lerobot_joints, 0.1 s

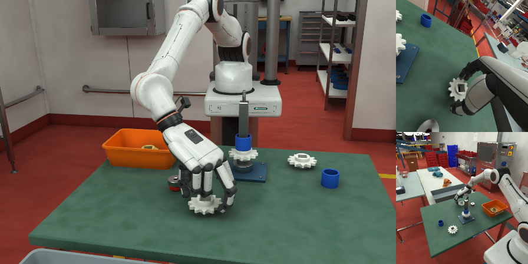R joints 15 56 65 25 68 -118, 770 -51 33, -1 0 -100, 48 88 0, 92, tips 21 10 177, 34 123 178, 9 123 178, -14 57 93, -30 56 84. Torso joints 577. Base. Camera 1603 39 517, -93 -11 -35, -11 99 -2
{"j1.pos": 15.0, "j2.pos": 56.0, "j3.pos": 65.0, "j4.pos": 24.9, "j5.pos": 67.8, "j6.pos": -118.2, "grip.pos": 67, "thumb_x.pos": 21.4, "thumb_y.pos": 9.9, "thumb_z.pos": 176.6, "index_x.pos": 33.7, "index_y.pos": 122.8, "index_z.pos": 177.9, "middle_x.pos": 9.4, "middle_y.pos": 123.0, "middle_z.pos": 177.8, "ring_x.pos": -14.1, "ring_y.pos": 56.9, "ring_z.pos": 93.5, "little_x.pos": -29.9, "little_y.pos": 55.7, "little_z.pos": 84.3, "t1.pos": 577.2, "forward.pos": 0.0, "left.pos": 0.0, "turn_left.pos": 0.0}

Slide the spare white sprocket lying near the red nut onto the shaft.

{"j1.pos": 15.0, "j2.pos": 56.5, "j3.pos": 65.2, "j4.pos": 25.6, "j5.pos": 67.0, "j6.pos": -118.7, "grip.pos": 68, "thumb_x.pos": 21.4, "thumb_y.pos": 9.6, "thumb_z.pos": 176.6, "index_x.pos": 33.6, "index_y.pos": 123.0, "index_z.pos": 177.9, "middle_x.pos": 9.3, "middle_y.pos": 123.2, "middle_z.pos": 177.9, "ring_x.pos": -14.2, "ring_y.pos": 57.0, "ring_z.pos": 93.7, "little_x.pos": -30.0, "little_y.pos": 55.8, "little_z.pos": 83.9, "t1.pos": 577.2, "forward.pos": -0.2, "left.pos": 0.0, "turn_left.pos": 0.0}
